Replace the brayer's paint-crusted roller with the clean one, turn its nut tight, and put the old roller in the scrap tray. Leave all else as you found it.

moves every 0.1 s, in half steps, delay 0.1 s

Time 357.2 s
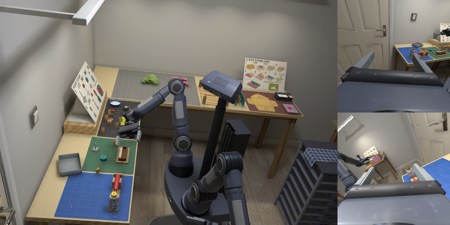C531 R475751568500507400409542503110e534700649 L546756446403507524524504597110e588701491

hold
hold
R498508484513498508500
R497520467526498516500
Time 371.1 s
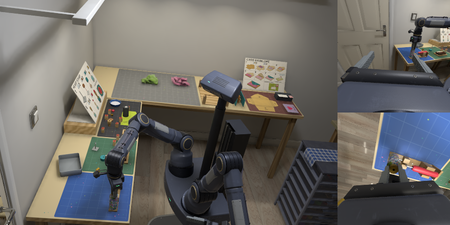C531 R466794519500600500452500588032e487734594 L546755447403507524525505597110e588701491

hold
hold
hold
R500498502500546500500e502498500
R500498502500592500500
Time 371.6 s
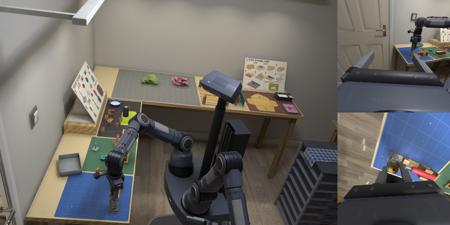C531 R466794519500600501454500589037e487734594 L546755447403507524525505597110e588701491

R502498502500606502500
R504498503500606502500
R502498502498610500500
R500498502498608500500e509490495
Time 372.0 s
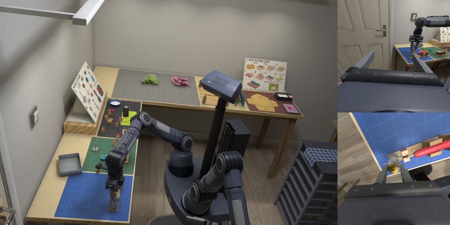C531 R466794519500600500533500594037e489731594 L546756447403507524525505597110e588701491

R502498502500608500500
R502498502500606500500
R502498502500608500500
R502498502500606500500
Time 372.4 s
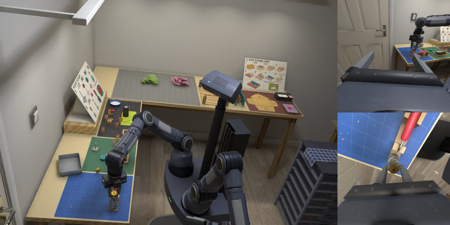C531 R466794519500600500592500539037e492728593 L546755447403507524525505597110e588701491

R502498502500606500500
R502498502500610500500e513490492
R502498502500608500500
R502498502500608500500
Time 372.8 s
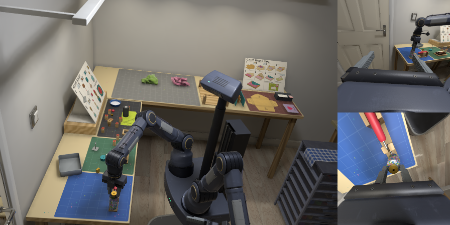C531 R466794519500600500592500460037e496725591 L546755447403507524525505597110e588701491

R502498502500608500500
R500498502500606502500
R500498502500608502500
R502498502500606500500
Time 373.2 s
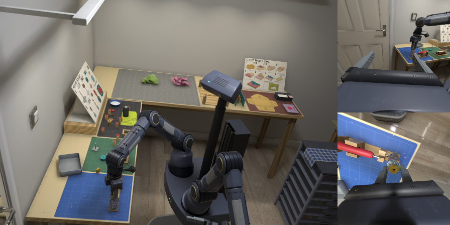C531 R466794519500600501532501405037e500722588 L546755447403507524525505597110e588701491

R502498502498608500500e513494492
R502498502498606500500
R501500504500606500500
R502498502500608500500
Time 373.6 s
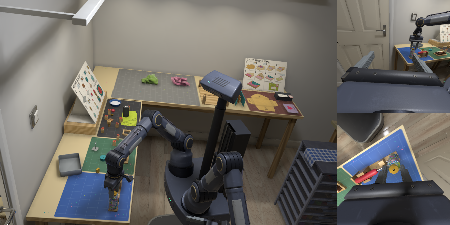C531 R466794519500600500444500417037e505719585 L546755447403507524525505597110e588701491

R502498502500608500500
R502498502500608502500
R502498502500608502500
R502498502500600500500
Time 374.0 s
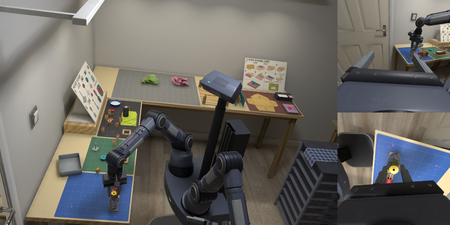C531 R466794519500600500403500475037e509718583 L546755447403507524525505597110e588701491

R502498502500560500500
hold
R502500502500502500500
R500500502500500500463
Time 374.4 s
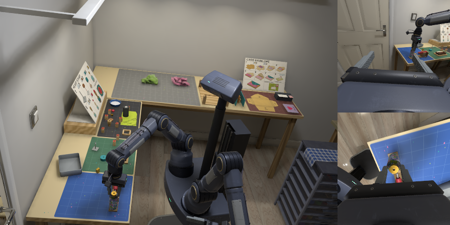C531 R466794519500600500401500513037e512718580 L546755447403507524525505597110e588701491

hold
hold
hold
hold
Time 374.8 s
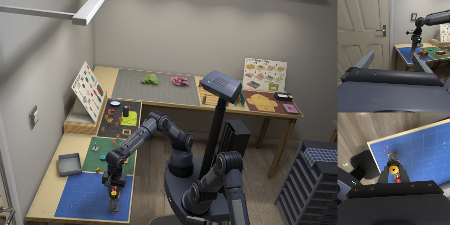C531 R466794519500600501401500513026e511718580 L546755447403507524525505597110e588701491

hold
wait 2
R502498502500454500500
R502498502500408500500e477504519
R502498502500396500500
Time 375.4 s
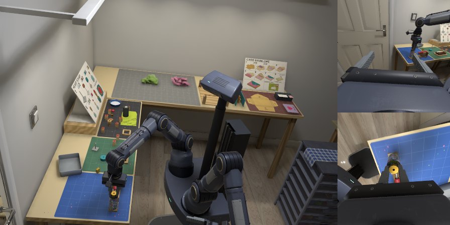C531 R466794519500600501401500488025e509718582 L546755447403507524525505597110e588701491

R502498502500394498500
R502498502500390498500
R502498502500392500500
R502498502500392500500
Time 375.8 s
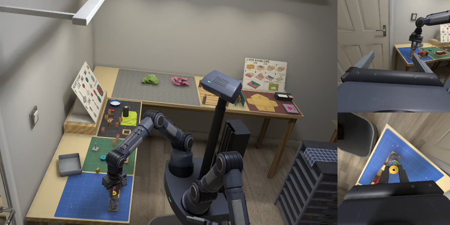C531 R466794519500600501433500426025e506719585 L546756447403507524525505597110e588701491

R502498502500392500500
R501498504500394498500
R501498504500394498500
R502498502500392500500
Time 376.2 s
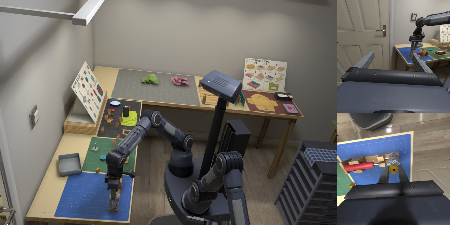C531 R466794519500600500509500400025e502721588 L546755447403507524525505597110e588701491

R502498502500392500500e478516511
R502498502500394500500
R500498502500392500500
R502498502500390500500
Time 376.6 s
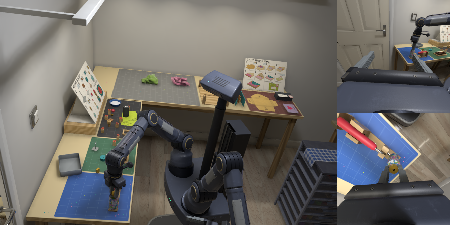C531 R466794519500600500579500438025e497724590 L546756447403507524525504597110e588701491

R502498502500392500500
R502498502500392500500
R502498502500392500500
R502498502500394500500e480518509
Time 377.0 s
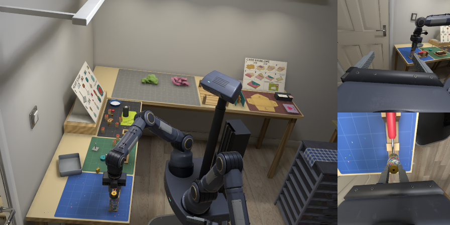C531 R466794519500600500597500526025e493727592 L546755447403507524525505597110e588701491

R502498502500392500500
R500498502500390500500
R502498502500392500500
R502498502498394500500
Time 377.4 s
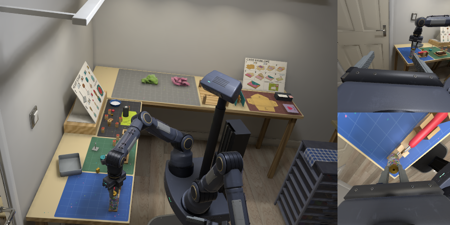C531 R466794519500600501546499589025e490731593 L546755447403507524525505597110e588701491

R502498502498394500500
R502498502500390500500
R502498502500398500512e485520504
R502498502500438500500
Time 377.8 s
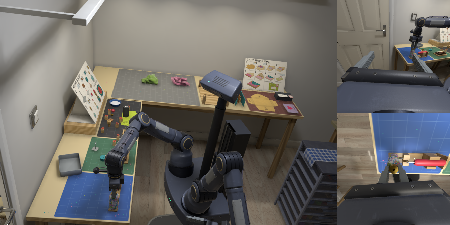C531 R466794519500600500467500594025e487734594 L546755447403507524525505597110e588701491

R500498502500480500500
hold
hold
hold
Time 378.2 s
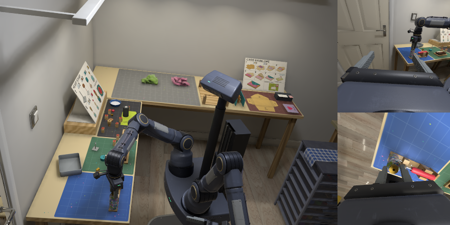C531 R466794519500600501450500587037e486735594 L546755447403507524525505597110e588701491

R501498504500546500500
R501498504500592500500
R502498502498604502500
R502498500498606502500
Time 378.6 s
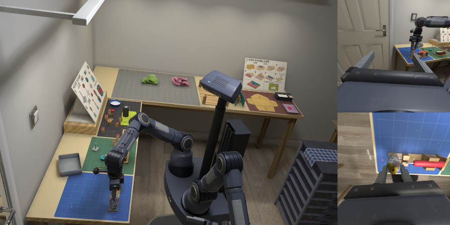C531 R466794519500600500493500600037e488733594 L546756447403507524525505597110e588701491

R502498502500608500500
R502498502500610500500e511490494
R502498502500608500500
R502498502500608500500
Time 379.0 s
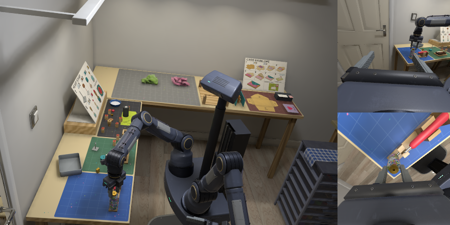C531 R466794519500600500568500573037e491729593 L546756447403507524525504597110e588701491

R502498502500608500500
R502498502500606500500
R502498502500608500500
R502498502500608502500
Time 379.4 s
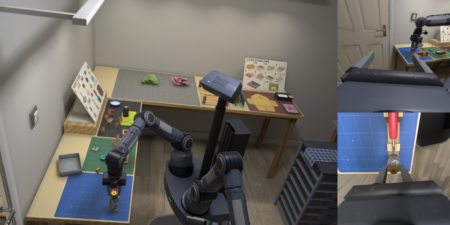C531 R466794519500600500599500489037e495725591 L546755447403507524525505597110e588701491

R502498502500606502500e513490494
R502498502498608500500
R500498502498610500500
R502498502500608500500
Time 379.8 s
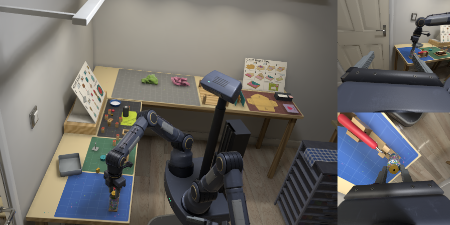C531 R466794519500600500560500420037e499722589 L546755447403507524525505597110e588701491

R502498502500608500500
R502498502500608500500
R502498502500606500500
R502498502500606500500
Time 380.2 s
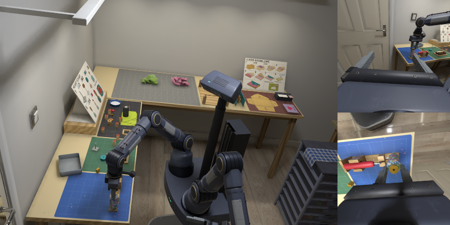C531 R466794519500600501482501402037e503720586 L546756447403507524525505597110e588701491

R502498502500608502500
R500498502500606502500e515494492
R500498502498608500500
R502498502498610500500
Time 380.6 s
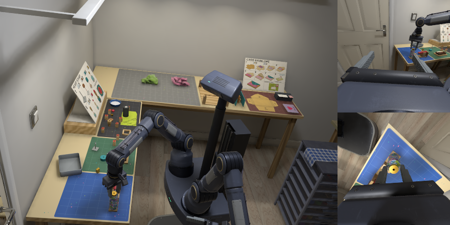C531 R466794519500600500421500438037e506719584 L546755447403507524525505597110e588701491

R502498502500606502500
R502498502500602502500
R502500502500562500500
hold
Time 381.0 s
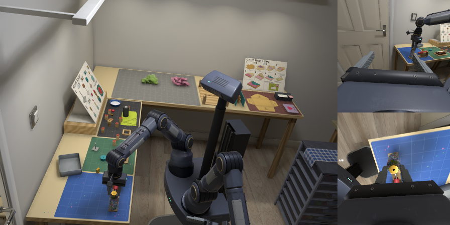C531 R466794519500600500401500512037e511717581 L546755447403507524525505597110e588701491

R502498502500502500500
R502498502500500500463
hold
hold
hold
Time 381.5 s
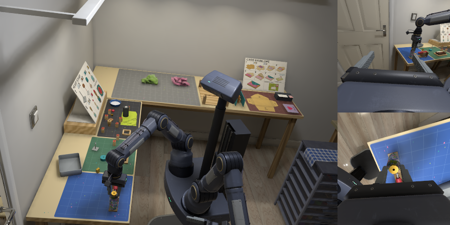C531 R466794519500600500401500513032e511717581 L546755447403507524525505597110e588701491

hold
hold
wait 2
R502498502500454500500
R502498502500408500500
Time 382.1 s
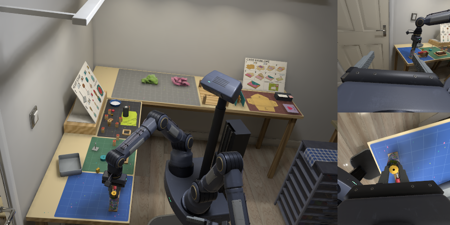C531 R466794519500600500400500509026e510718581 L546755447403507524525505597110e588701491

R501498504500392500500
R499498504500394500500
R500498502500392500500
R502498502500390500500e473512516
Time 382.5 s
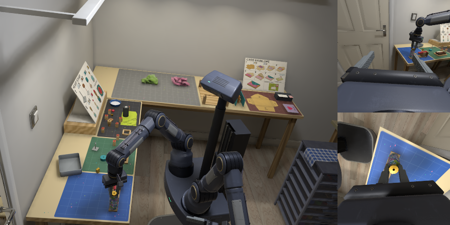C531 R466794519500600500419500442026e507718584 L546756447403507524525505597110e588701491

R502498502500392500500
R502498502500392500500
R502498502500394500500
R502498502500392500500
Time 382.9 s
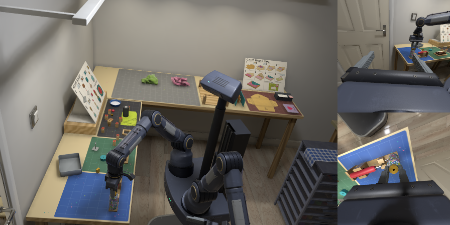C531 R466794519500600500488500401026e502720587 L546755447403507524525505597110e588701491

R502498502500392500500
R502498502500390500500
R502498502500394500500
R502498502500392500500
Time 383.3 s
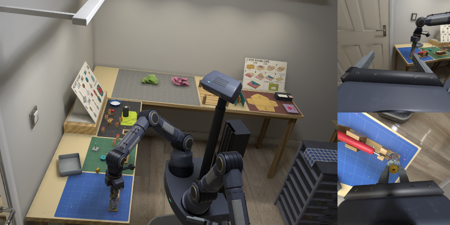C531 R466794519500600500572500431026e498723590 L546755447403507524525505597110e588701491

R500498502500392500500
R500498502500394500500e478518509
R502498502500392500500
R502498502500392500500
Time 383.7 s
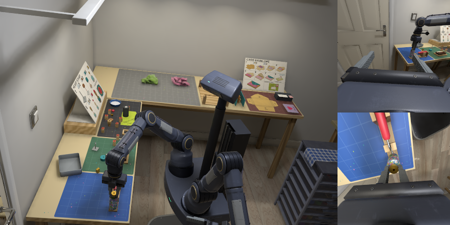C531 R466794519500600500600500506026e493727592 L546755447403507524525505597110e588701491

R502498502500394500500
R502498502500390500500
R502498502500392500500
R502498502500392500500e483518508
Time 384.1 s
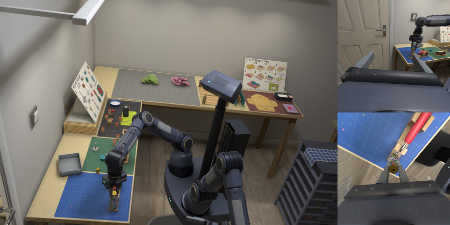C531 R466794519500600501571500570026e491729593 L546756447403507524525504597110e588701491

R502498502500392500500
R502498502498392500500
R502498502498390500500
R502498502500402500511
